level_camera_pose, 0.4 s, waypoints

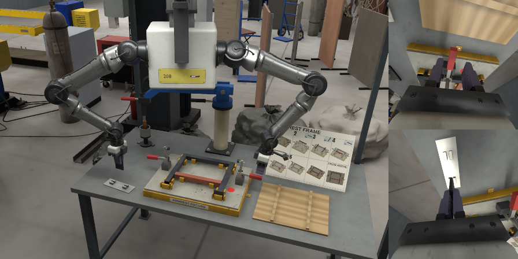R -385 997 1560, 0 100 0, 43 0 90, 5. L 335 998 1490, -13 99 4, -32 0 -95, 41. Base. Camera 1157, 0 46 89, 100 0 0
R404749640500600500543500590005 L584749623487599504468500405041 B500500500

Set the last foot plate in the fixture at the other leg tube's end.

R444748627500600500536500593000
